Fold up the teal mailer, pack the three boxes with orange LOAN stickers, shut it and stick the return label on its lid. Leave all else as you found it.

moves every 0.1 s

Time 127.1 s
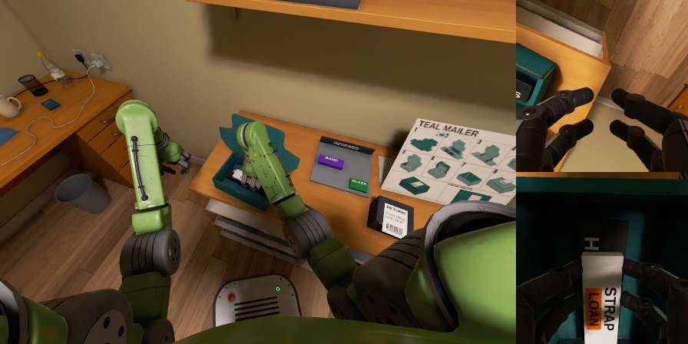C556 R495669349500600500458500409035t518475646i518526646m482525646r482474646e530623282 L429641345499598517400500495017t518516647i518484646m482484647r482516646e443616268

R501506499
R500502499
hold
hold
R500500500
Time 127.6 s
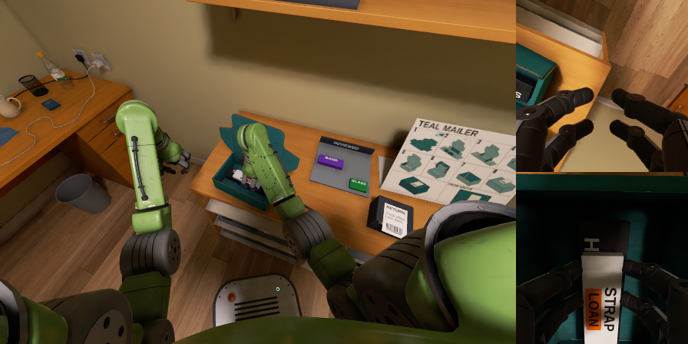C556 R495670350500600501458500409035t518475646i518526646m482524646r482474646e530624283 L429641345499598518400500495017t518516647i518484646m482484647r482516646e443616268

hold
R501500499
hold
R500499499
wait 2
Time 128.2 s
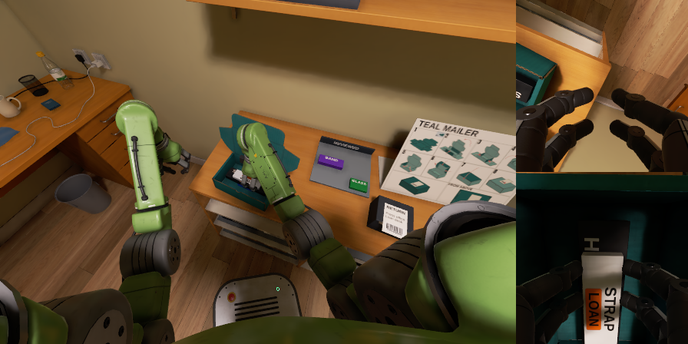C556 R495670350500600500458500409035t518475646i518526646m482524646r482474646e530623282 L429641345499598517400500495017t518516647i518484646m482484647r482516646e443616268

hold
Ri500489497m500488496r500512497
Rt500504499i500495499m500494499r500506499
Rt500499500i500500501m500500501r500500501
Ri500501500m500501500r500499500
Rt500498500i500501500m500501500r500498500
Rt500498500i500502499m500502499r500498499
Rt500497500i500503500m500503500r500497500
Rt500497500i500503500m500503500
Ri500502500m500504500r500498500
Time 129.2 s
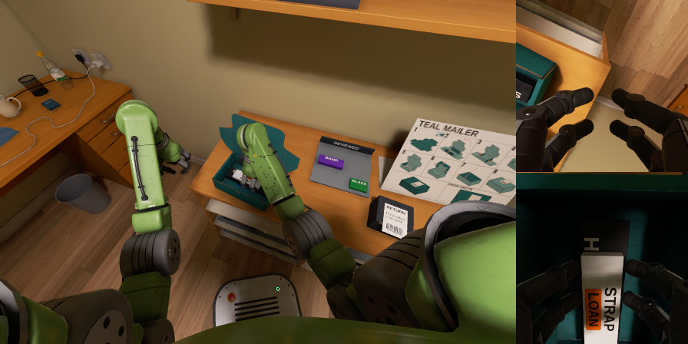C556 R495670350500600500458500409043t518471646i518530646m482528646r482470647e530623282 L429641345499598517400500495017t518516647i518484646m482484647r482516646e443616268

Rt500498500i500501500
hold
hold
Ri500501500
R501492499
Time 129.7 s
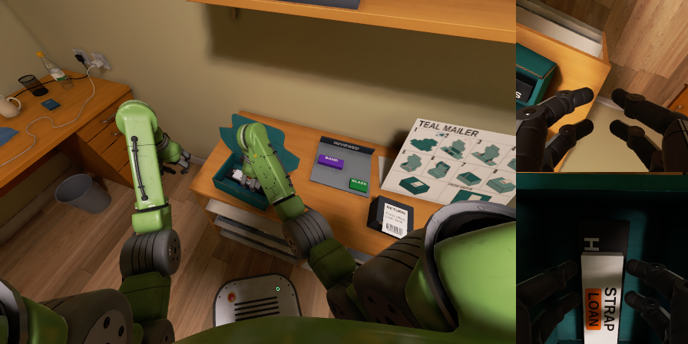C556 R495670350500600500458500409046t518469646i518531646m482531646r482469647e530623282 L429641345499598517400500495017t518516647i518484646m482484647r482516646e443616268

R501479499
R501470498
R501466497
R501463494
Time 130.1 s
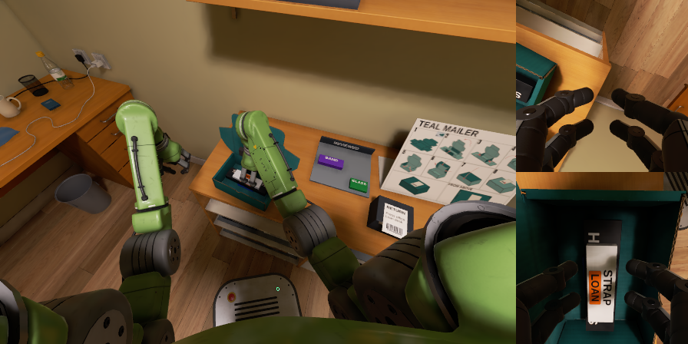C556 R495657349500600501458501409046t518469646i518532646m482531646r482469647e530617283 L429641345499598517400500495017t518516647i518484646m482484647r482516646e443616268

R502459490
R502468490
R501486495
hold
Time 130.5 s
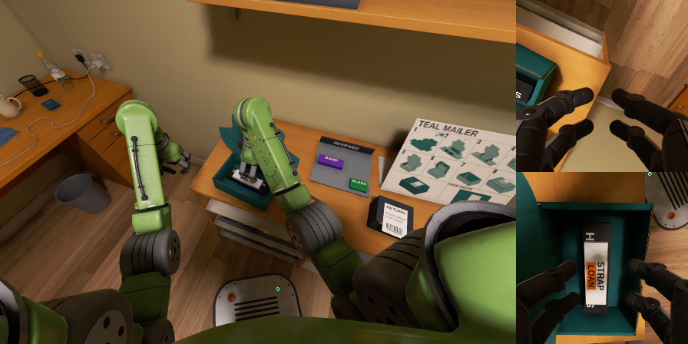C556 R496646347500600501458501409046t518469646i518532646m482531646r482469647e530609282 L429640345499598518400500495017t518516647i518484646m482484647r482516646e443616268

hold
R501500499 B500501499
B500506495
B500516487
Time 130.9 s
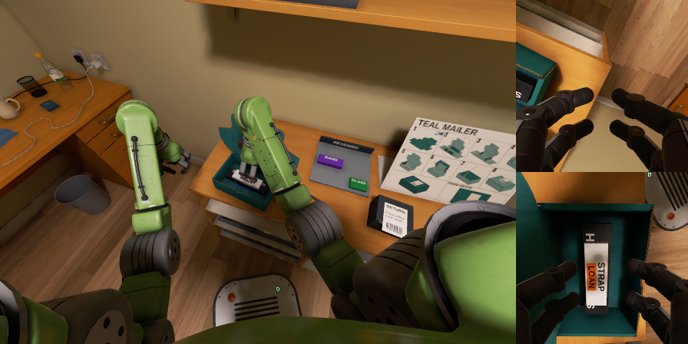C556 R495646346500600500458500409046t518469646i518532646m482531646r482469647e530609282 L429640345499598517400499495017t518516647i518484646m482484647r482516646e443616268

B500527477
B500537468
B500545462
B500551457
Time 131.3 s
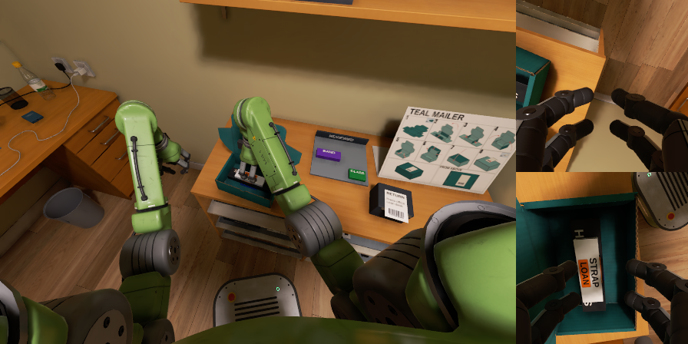C556 R495646346500600500458500409046t518469646i518532646m482531646r482469647e529609282 L429640345499598517400500495017t518516647i518484646m482484647r482516646e442616268

B501556452
B501559449
B501559449
B501558450
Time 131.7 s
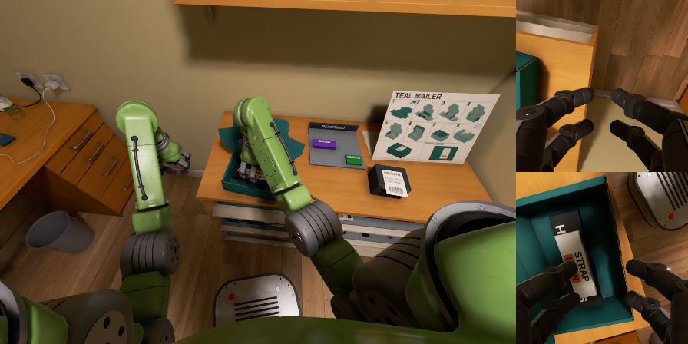C556 R496646347500600500458500409046t518469646i518532646m482531646r482469647e532609283 L429641346499598517400500495017t518516647i518484646m482484647r482516646e446616268

B501556452
B501551456
B500544462
B500536469
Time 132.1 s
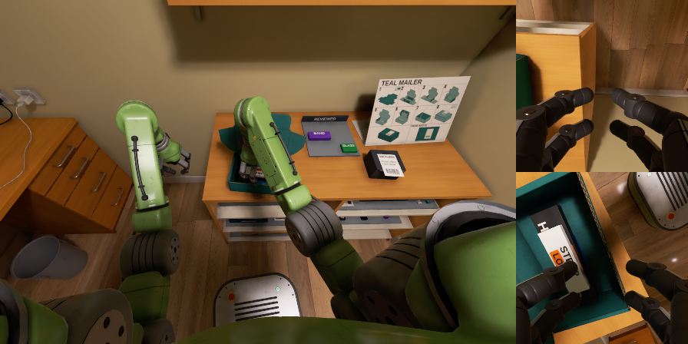C556 R496646347500600500458501409046t518469646i518532646m482531646r482469647e532609282 L430641346499598517400500495017t518516647i518484646m482484647r482516646e444616269

B500526477
B500516486
hold
hold
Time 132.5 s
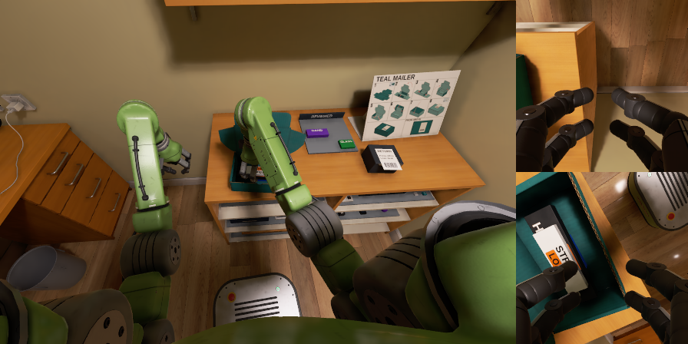C556 R497646347500600500458500409046t518469646i518532646m482531646r482469647e531609282 L430641345499598517400500495017t518516647i518484646m482484647r482516646e444616268

hold
hold
hold
R501498499 L500499500500502500500
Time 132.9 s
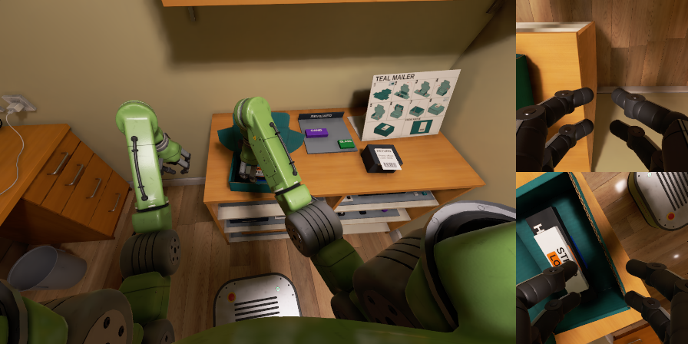C556 R496646346500600500458500409046t518469646i518532646m482531646r482469647e530609282 L429640345499598517400500495017t518516647i518484646m482484647r482516646e443616268

R514494502503497502500t500506500i500494500m500494500r500506500 L508497504502510500500
R528490506506494504500t500511500i500489500m500489500r500512500e507504496 L517494508503519499500e502495502
R536488507506494505500t500512500i500489500m500488500r500512500e517507493 L521492510504524499500e502492504
R536488506506494505500t500510500i500489500m500489500r500510500 L521492511504525499500e502493505
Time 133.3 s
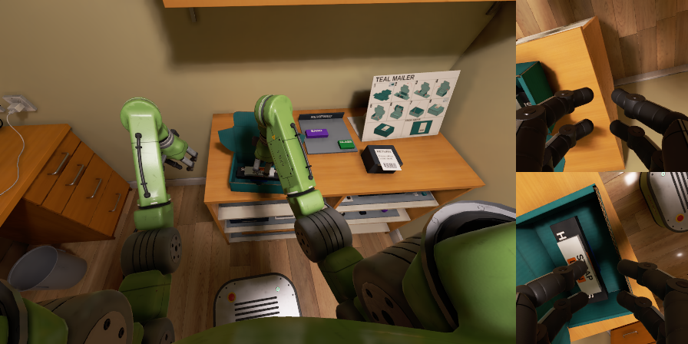C556 R508643349494600507465505407026t518480646i518522646m482521646r482479647e535612279 L436639350506598521403500524017t518516647i518484646m482484647r482516646e444615269

R535489507507493505500t500507498i500490497m500490497r500510497 L520493511504525499500e501496508
R534488508507493504500t500501500i500499500m500499500r500502500 L519492511504524499500e501496509
R534488507506493504500t500502499i500497499m500497499r500504499e513506499 L519493511504524498500e501497506
R534487508506493505500t500510497i500487496m500486495r500514495 L519492511505524498500
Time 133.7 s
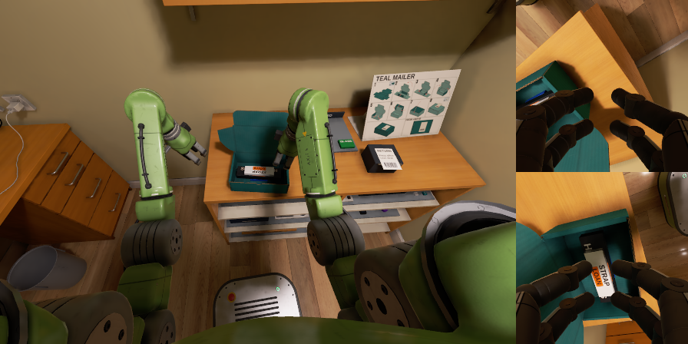C556 R522637354485598516475512404016t518484646i518517645m482516645r482485646e542613277 L445635355516596523419500558017t518516647i518484646m482484647r482516646e444611273

R533488510505494505500t500500501i500501501m500500501r500500501 L519492512504524499500
R532487511505494504500t500502500i500497499m500497499r500504499 L518491514504525499500
R531486513504494504500t500494502i500507503m500508503r500492503 L517492515504525499500
R529486516503494505500t500497501m500505502 L516491516505524499500
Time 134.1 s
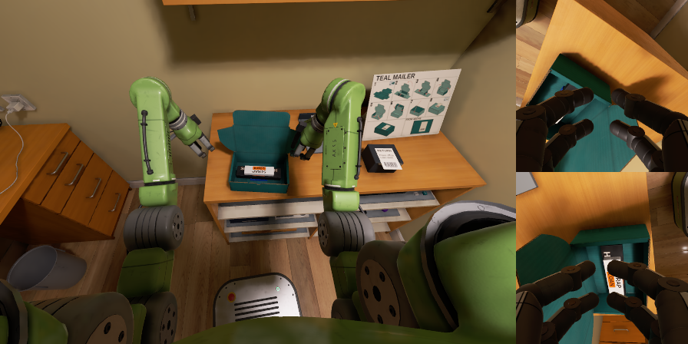C556 R536631360476595520483517403012t518486646i518514645m482513645r482488645e548611279 L453631362525595520446496584017t518516647i518484646m482484647r482516646e444608280

R523486522501494505500 L514490519504524498500
R517486527498494505500 L513489522504524498500
R514485530496495504500 L509487528505524499500
R512485531495496504500 L505485534505524499500
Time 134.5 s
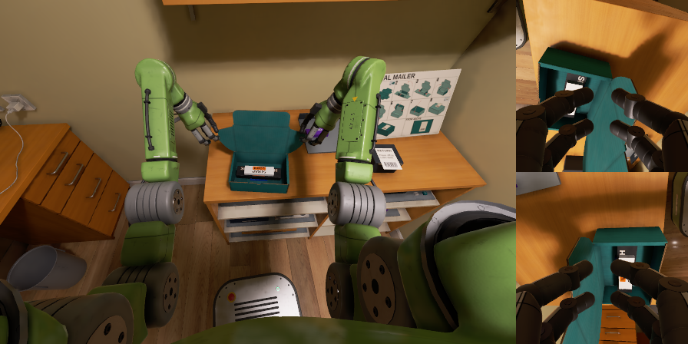C556 R543625372467593514490511401016t518484646i518517646m482516647r482484646e553602292 L458626373534593515480492598017t518516647i518484646m482484647r482516646e444602292

R508486531494496504500e510465537 L501482540504523499500e497485523
R506486529494496503500e508464536 L499481541504522499500
R503490517497498502500e505478523 L498486527502514499500
R500495505 L498493508502505500500
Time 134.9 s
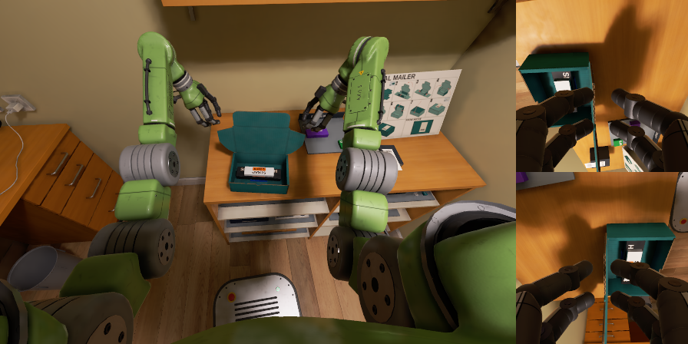C556 R545621381463593505495503400016t518484646i518517646m482516647r482484646e557589305 L458621386538592508505489599017t518516647i518484646m482484647r482516646e442589307

hold
L499498496
hold
hold
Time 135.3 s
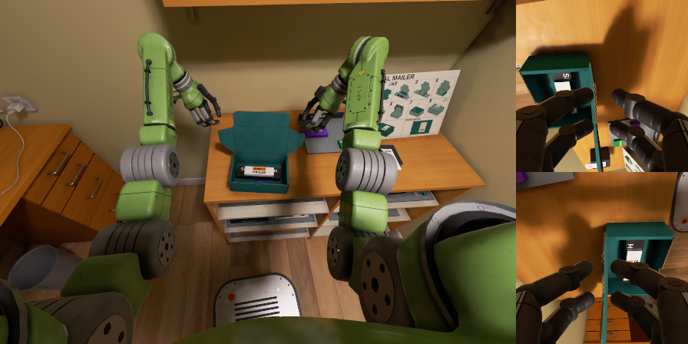C556 R545621381463593506494504400016t518484646i518517646m482516647r482484646e557590306 L458621387538592510506487599017t518516647i518484646m482484647r482516646e442590308

hold
R499500500 L500500499
hold
L500499498
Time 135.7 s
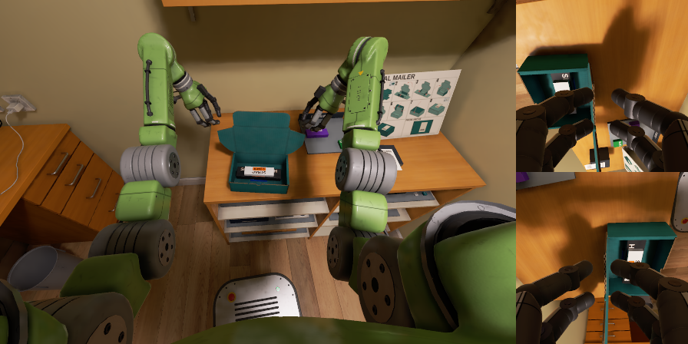C556 R545621381463593506494504400016t518484646i518517646m482516647r482484646e556590306 L458622386538592510506487599017t518516647i518484646m482484647r482516646e442590308

hold
hold
hold
R495508499499499500500 L504507497497500500500
R491516499497499500500 L509515496493499500500
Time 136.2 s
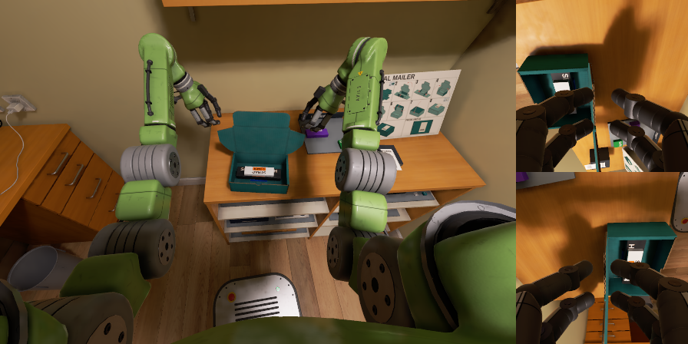C556 R544623382463593505495503400016t518484646i518517646m482516647r482484646e556591306 L458623386538592508506489599017t518516647i518484646m482484647r482516646e442590308

R490520499497499500500 L510519496492499500500
R490520499497500500500 L509518496492499501500
R490521498498500500500 L509519496495500500500
R490520498 L510520497498500500500
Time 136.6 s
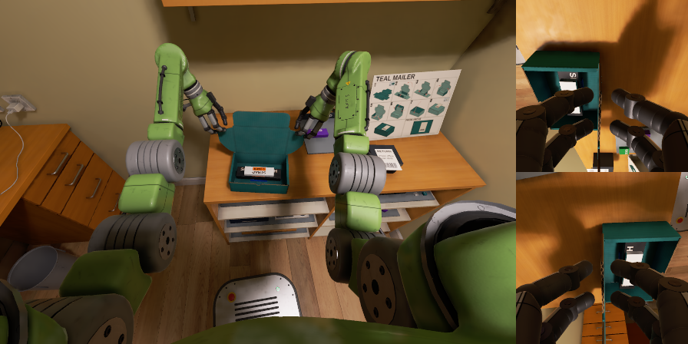C556 R540632381463593501495499400016t518484646i518517646m482516647r482484646e554596307 L463632385538593498505500600017t518516647i518484646m482484647r482516646e444589310

R491520498 L509522496
R492518498500501500500 L508520496500498500500
R494511495500510500500 L505512494500490500500
R496503491501519500500 L502503491501481500500
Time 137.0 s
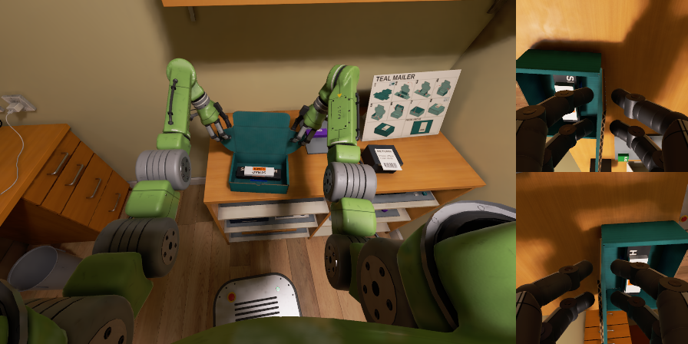C556 R536640381463593502489498401016t518484646i518517646m482516647r482484646e553603304 L466640384537593499498501600017t518516647i518484646m482484647r482516646e446596308

R497499488502527500500 L501499487501473500500
R496498486502532500500 L502498485502468500500
R495499486501535500500 L503499486502465500500
R494500487501537500500 L504501487501464499500
